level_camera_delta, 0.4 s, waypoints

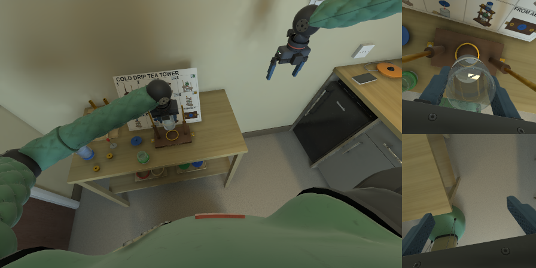R 348 468 608, 0 100 0, 98 0 19, 110. L -155 621 486, -3 98 19, 98 0 19, 56. Base. Camera 807, 0 84 55, 100 0 0

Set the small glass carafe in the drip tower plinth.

R500500500 L497582512501500501490 B500500500
